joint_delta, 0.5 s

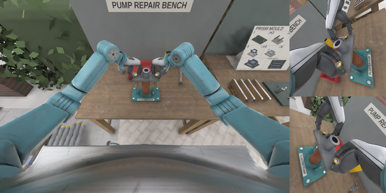R joints 47 18 -40 96 37 -78 10, 536 -72 223, 2 1 -100, 82 57 3, 33, tips 15 23 124, 21 71 125, 4 71 125. L joints 49 17 -40 90 47 -76 -6, 536 55 222, 2 -2 -100, -66 75 -2, 35, tips 15 -22 124, 21 -71 126, 4 -72 125. Torso joints 390. Base. Head 0 58. Camera 111 0 651, 53 0 -85, 0 -100 0

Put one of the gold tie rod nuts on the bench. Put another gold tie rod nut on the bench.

R500500500500500500500485t500507500i500490500m500491500 L500500500500500500500484t500492500i500510500m500508500
